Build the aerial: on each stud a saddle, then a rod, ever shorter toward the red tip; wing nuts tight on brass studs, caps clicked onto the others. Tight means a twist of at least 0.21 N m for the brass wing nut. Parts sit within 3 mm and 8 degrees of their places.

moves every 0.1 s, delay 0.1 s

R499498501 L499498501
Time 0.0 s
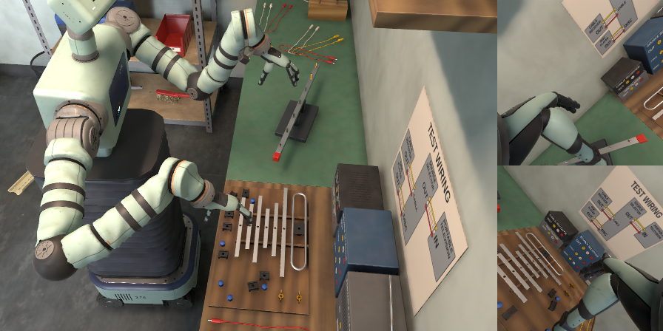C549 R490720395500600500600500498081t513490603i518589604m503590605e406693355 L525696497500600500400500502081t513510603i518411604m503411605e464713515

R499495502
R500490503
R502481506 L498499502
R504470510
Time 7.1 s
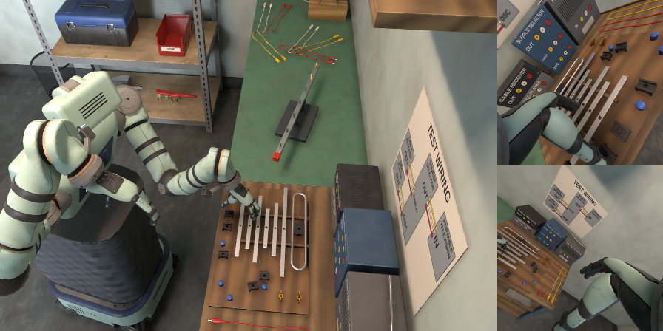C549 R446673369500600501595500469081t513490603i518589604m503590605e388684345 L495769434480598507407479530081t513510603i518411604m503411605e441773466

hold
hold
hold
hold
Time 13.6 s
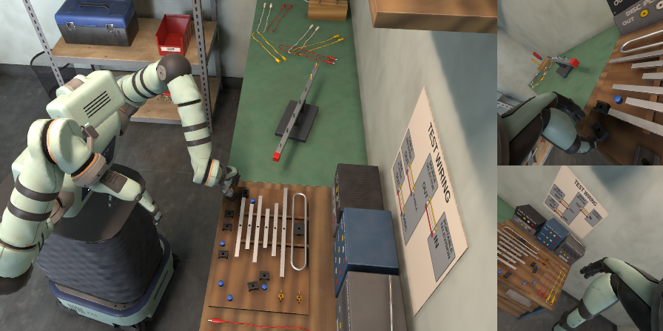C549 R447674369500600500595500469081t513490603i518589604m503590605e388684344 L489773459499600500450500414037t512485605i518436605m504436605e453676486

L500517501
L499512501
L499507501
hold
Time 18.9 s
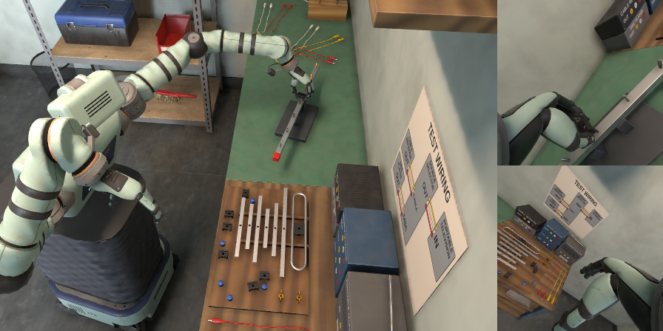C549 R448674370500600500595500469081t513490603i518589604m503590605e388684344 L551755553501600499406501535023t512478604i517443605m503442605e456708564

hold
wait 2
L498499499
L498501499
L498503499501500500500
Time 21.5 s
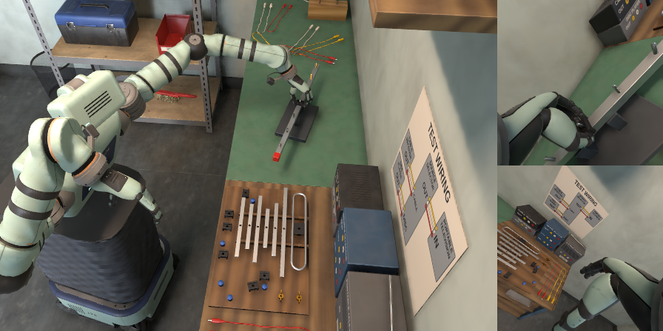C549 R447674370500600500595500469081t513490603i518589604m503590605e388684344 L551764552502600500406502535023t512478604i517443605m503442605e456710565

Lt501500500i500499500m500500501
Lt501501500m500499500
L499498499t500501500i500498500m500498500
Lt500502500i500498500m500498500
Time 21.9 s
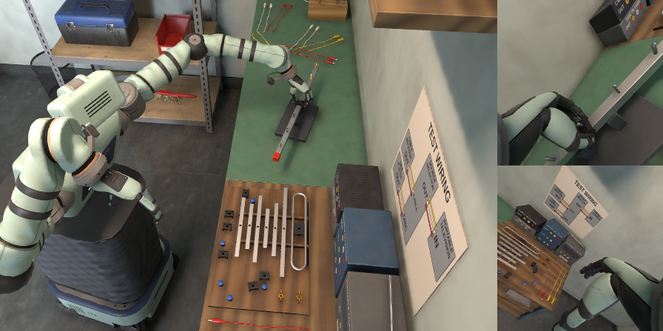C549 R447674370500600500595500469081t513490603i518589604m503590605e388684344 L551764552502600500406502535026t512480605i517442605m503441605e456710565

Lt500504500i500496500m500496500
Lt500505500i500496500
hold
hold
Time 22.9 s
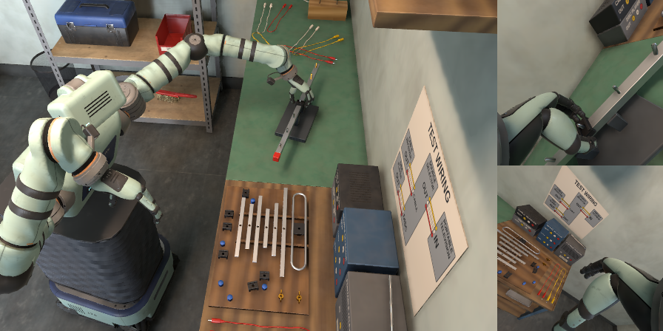C549 R448674370500600500595500469081t513490603i518589604m503590605e388684344 L551763552502600500406502535036t513485604i517436606m503437605e456710565

L488480476500499500500e493487501
L483481465500498500500e493485501
L479485457500497501500
L477490452
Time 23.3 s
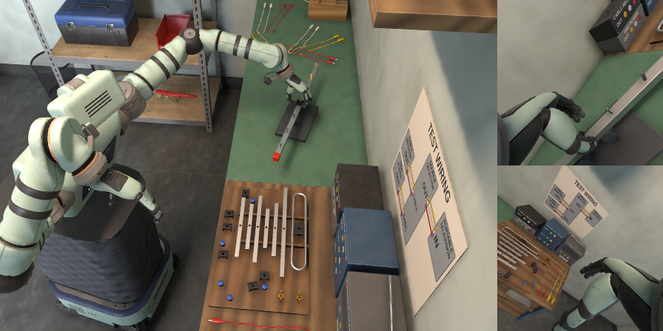C549 R447673370500600500595500469081t513490603i518589604m503590605e388684344 L547756543502600501406502533037t513485604i517436606m504436605e452704567

L476495451500498500500
L476498450499497500500
L476498450499497501500
L476498451499497501500e509489486
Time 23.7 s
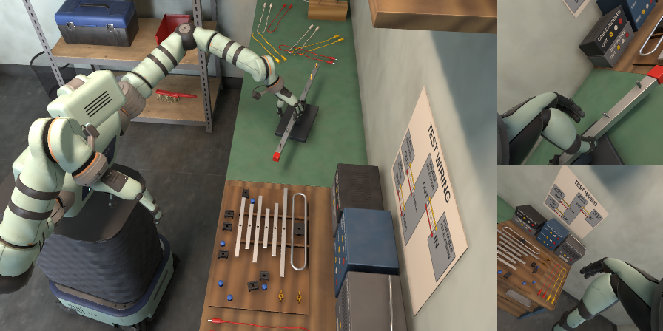C549 R448674370500600500595500469081t513490603i518589604m503590605e388684344 L537754521502600501404502529037t513485604i517436606m504436605e451701567

L476499450499497501500e511486482
L476498450500497501500
L476498451500497501500
L476501451499497500500
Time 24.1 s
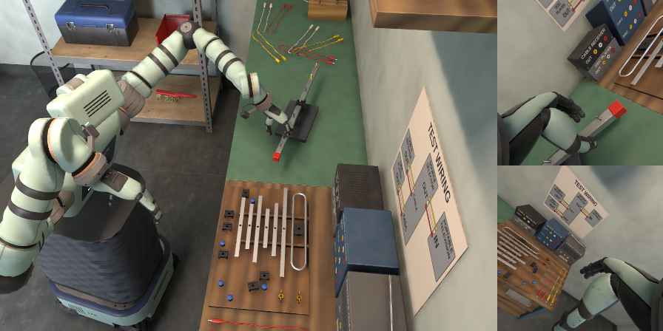C549 R447674370500600500595500469081t513490603i518589604m503590605e388684344 L526754499501600501403501525037t513485604i517436606m504436605e454696560

L476505451499498500500
L476507451500498501500e517487462
L476507452500497501500e516487457
L476507452499497500500e515491455
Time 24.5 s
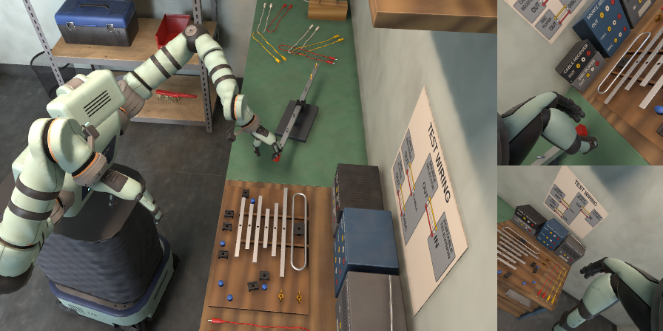C549 R448674370500600500595500469081t513490603i518589604m503590605e388684344 L516757478501600501402500521037t513485604i517436606m504436605e461690547

L476508452499497500500e513493453
L477508452499497500500e511494450
L477508452500497500500e508496448
L476507452500498500500e504497447
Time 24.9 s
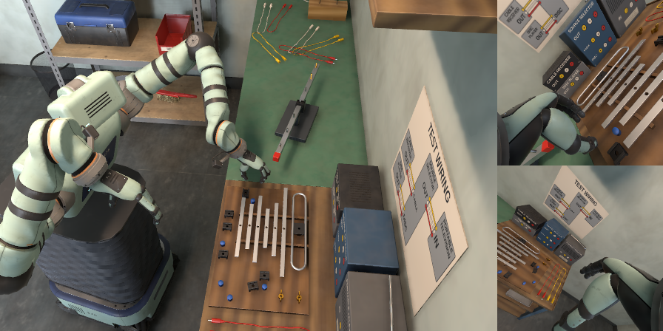C549 R447674369500600500595500469081t513490603i518589604m503590605e388684344 L506761456501600501401500516037t513485604i517436606m504436605e466686527

L476508452499498500500
L477507452499497500500
L477508452499497501500
L477507453499498500500
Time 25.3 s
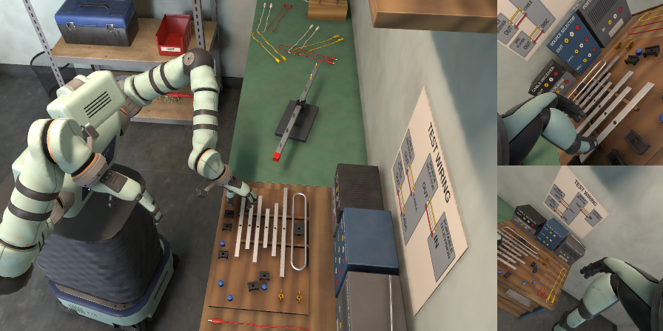C549 R447674369500600500595500469081t513490603i518589604m503590605e388684344 L495765434500600501401500511037t513485604i517436606m504436605e466685503

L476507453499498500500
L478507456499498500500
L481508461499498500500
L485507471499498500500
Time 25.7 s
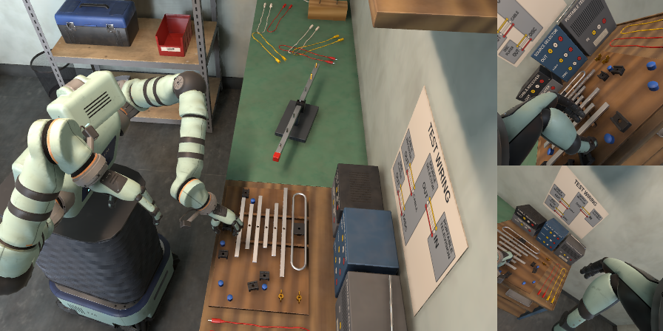C549 R447674369500600500595500469081t513490603i518589604m503590605e388684344 L485769414499600501400499507037t513485604i517436606m504436605e461689482

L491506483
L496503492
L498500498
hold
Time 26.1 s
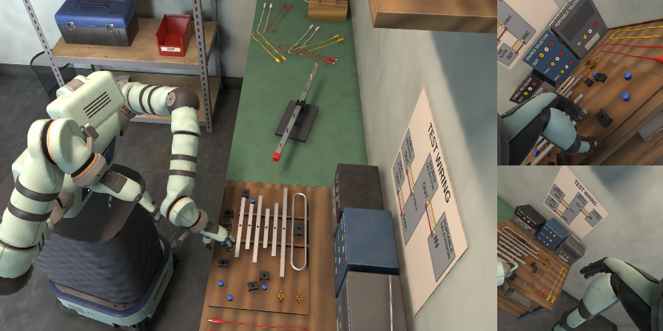C549 R447674369500600500595500469081t513490603i518589604m503590605e388684344 L481772404499600501400499506037t513485604i517436606m504436605e457694473

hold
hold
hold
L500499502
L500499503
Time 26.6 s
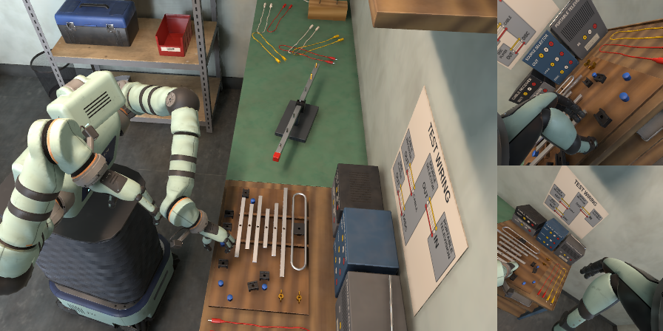C549 R447674369500600500595500469081t513490603i518589604m503590605e388684344 L481772404499600500400499506037t513485604i517436606m504436605e457694473

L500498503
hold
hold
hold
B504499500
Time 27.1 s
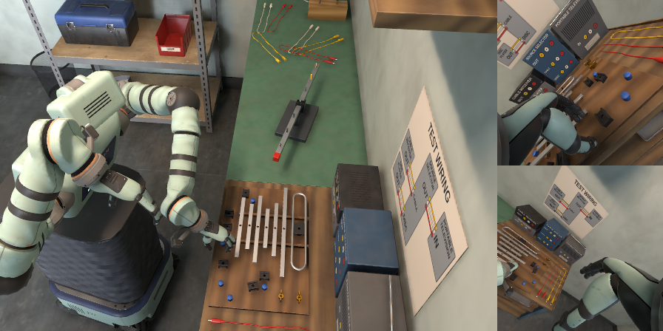C549 R447674369500600500595500469081t513490603i518589604m503590605e388684344 L481772404499600500400499506037t513485604i517436606m504436605e458693473

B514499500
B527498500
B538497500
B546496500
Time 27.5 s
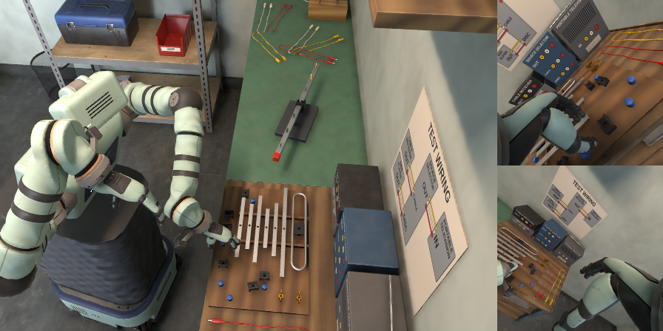C549 R451673367500600500595500469081t513490603i518589604m503590605e394684342 L486771402500600500400500506037t513485604i517436606m504436605e463694470

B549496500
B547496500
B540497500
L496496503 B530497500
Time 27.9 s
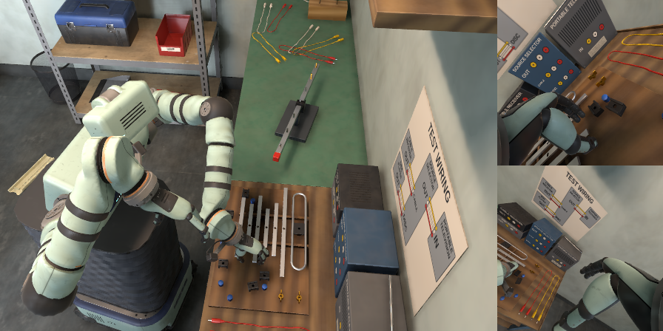C549 R473674359499600501595501469081t513490603i518589604m503590605e413684334 L507773394499600500400499506037t513485604i517436606m504436605e482694463

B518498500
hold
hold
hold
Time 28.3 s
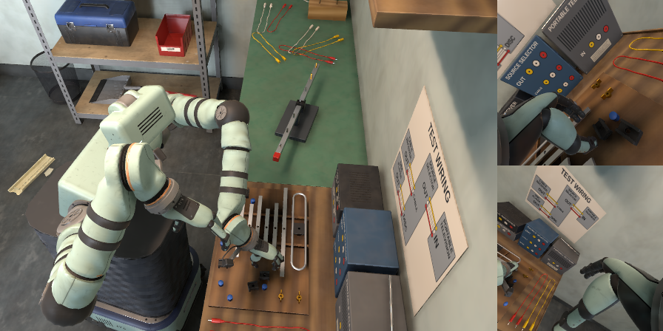C549 R481674355500600501595501469081t513490603i518589604m503590605e420684330 L514773390499600500400499506037t513485604i517436606m504436605e490693459

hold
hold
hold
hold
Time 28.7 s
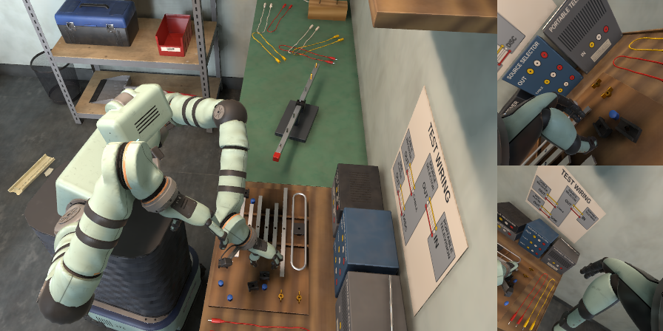C549 R480674356500600500595500469081t513490603i518589604m503590605e421684330 L514772391499600500400499506037t513485604i517436606m504436605e490694459

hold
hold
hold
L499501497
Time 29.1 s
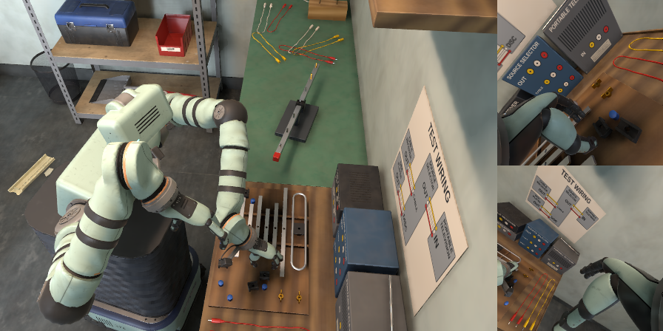C549 R480674356500600500595500469081t513490603i518589604m503590605e420684330 L514772391499600500400499506037t513485604i517436606m504436605e490693459

L498504494
L498508494
L498511495
L498513498
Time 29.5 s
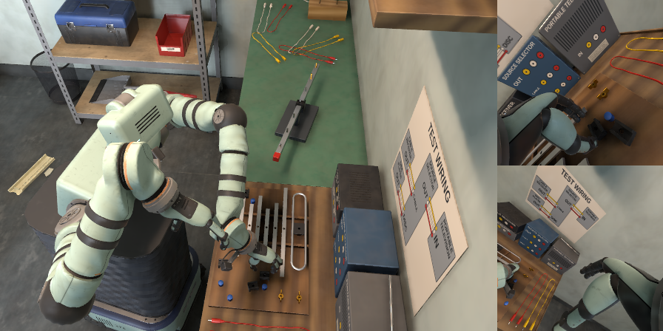C549 R480674356500600500595500469081t513490603i518589604m503590605e420684330 L513775388499600500400499506037t513485604i517436606m504436605e490696457

L499513500
L500510501
L499506502
hold
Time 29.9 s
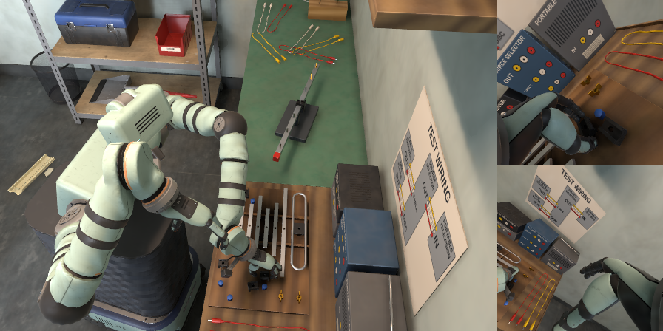C549 R480674356500600500595500469081t513490603i518589604m503590605e420684331 L513781387499600500400499506037t513485604i517436606m504436605e490700455

L499499501
hold
Lt500495500i500506500m500505500
hold
Lt500495500i500506500m500505500
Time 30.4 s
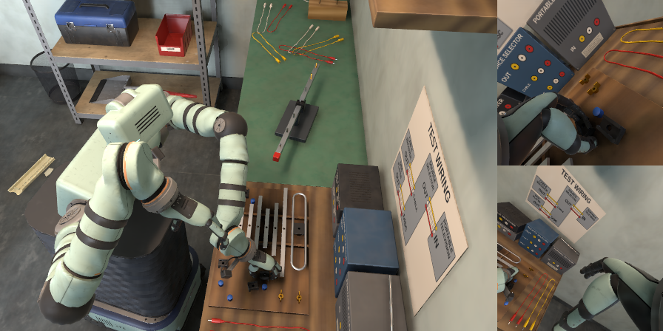C549 R480674356500600500595500469081t513490603i518589604m503590605e420684330 L513782387499600500400499506034t513484605i517438606m504437605e490700455

Lt500496500i500506500m500505500
Lt500501500i500501500m500505500
Lt500499500i500502500m499500500
Lt501490498i500507498m500501499
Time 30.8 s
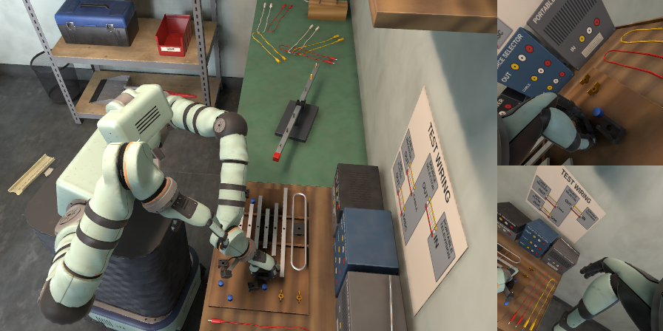C549 R480674356500600500595500469081t513490603i518589604m503590605e420684330 L513782387499600500400499506026t513481605i517443606m504443606e490700455

Lt501481495i500512496m500503498
Lt502477493i500515495m500507498
hold
Li499515495m500507498
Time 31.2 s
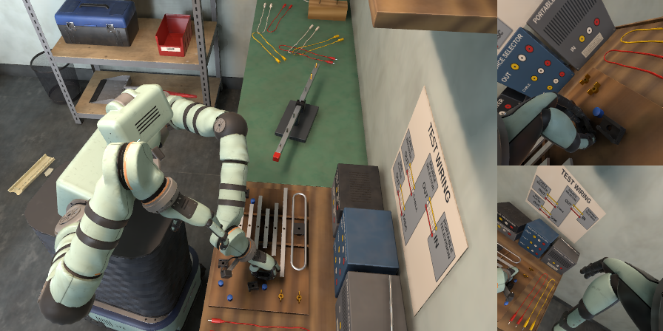C549 R480674356500600500595500469081t513490603i518589604m503590605e420684330 L513782387499600500400499506023t512479604i518445605m504443605e490700455

hold
hold
hold
L500495505
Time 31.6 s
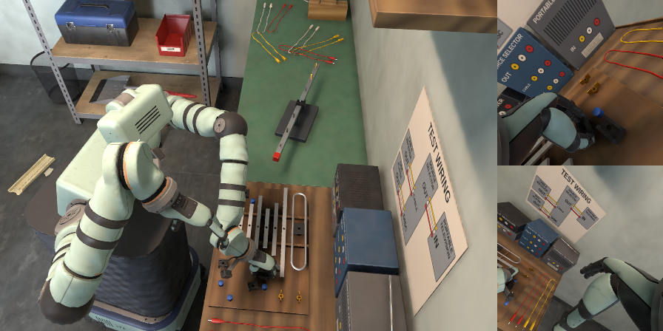C549 R480674356500600500595500469081t513490603i518589604m503590605e420684330 L513782387499600500400499506023t513479604i518445605m503443605e490700455

L502491511500501500500
L505483522
L506477532500502500500
L508473539
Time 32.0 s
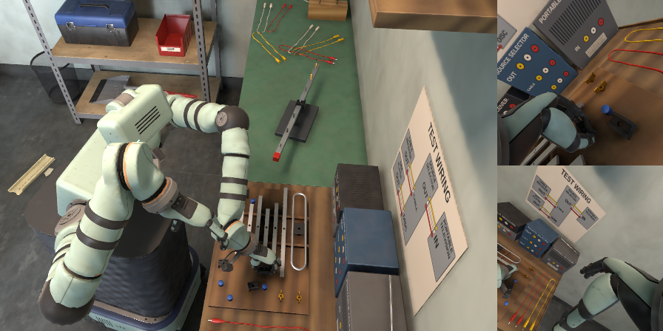C549 R480674356500600500595500469081t513490603i518589604m503590605e420684331 L515777394500600500400500507023t513479604i518445605m503443605e493693463

L509472543500502500500
L510472545501502500500
L510473546501502500500
L510473546501502500500
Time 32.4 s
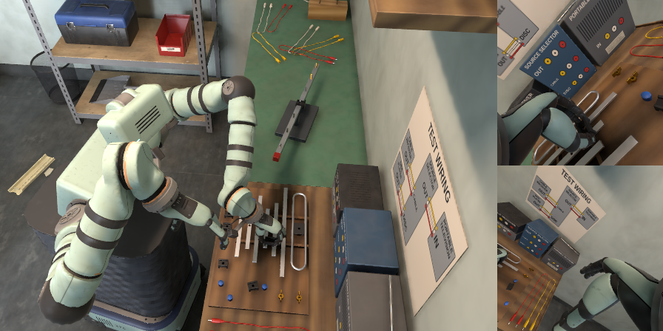C549 R480674356500600500595500469081t513490603i518589604m503590605e420684330 L519767410500600499401500510023t513479604i518445605m503443605e496685478

L510474547501502500500
L510478548
L511483550501502500500
L512489551501502500500e495503553
